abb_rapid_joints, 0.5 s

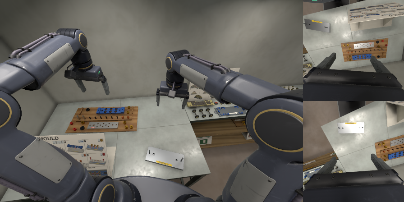R joints -45 31 -16 78 -9 82 33, 447 -13 1174, 0 0 -100, 0 100 0, 110. L joints 3 9 -1 78 -20 92 -5, 426 347 1229, 0 0 -100, 0 100 0, 110. Torso joints 579. Base. Head 9 46. Camera 54 16 1595, 69 11 -72, 16 -99 0
T_ROB_R: MoveAbsJ [-44.9,31.5,-15.5,78.5,-9.2,81.6,33.1], vmax, fine, tool0;
T_ROB_R: g_MoveTo 110.0;
T_ROB_L: MoveAbsJ [3.2,8.9,-0.7,77.6,-19.9,92.0,-4.8], vmax, fine, tool0;
T_ROB_L: g_MoveTo 110.0;
Set_torso [579.5];
Set_base [0.0,0.0,0.0];
Set_head [9.4,45.8];

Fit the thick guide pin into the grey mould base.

T_ROB_R: MoveAbsJ [-45.0,31.2,-15.5,78.8,-9.2,81.5,33.1], vmax, fine, tool0;
T_ROB_L: MoveAbsJ [3.1,8.7,-0.6,77.8,-20.0,92.0,-4.6], vmax, fine, tool0;
Set_base [42.9,56.1,-4.6];
